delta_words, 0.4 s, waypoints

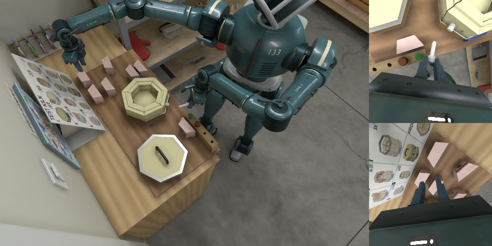R -457 880 741, 0 100 0, 16 0 99, 28. L 39 934 578, -29 96 -5, -15 0 99, 17. Base. Camera 1872, 1 89 46, 100 -2 0

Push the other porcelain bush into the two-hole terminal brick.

R right 0 L left 40 down 52 away 47 cw 18 tipleft 18 close 8 B500500500
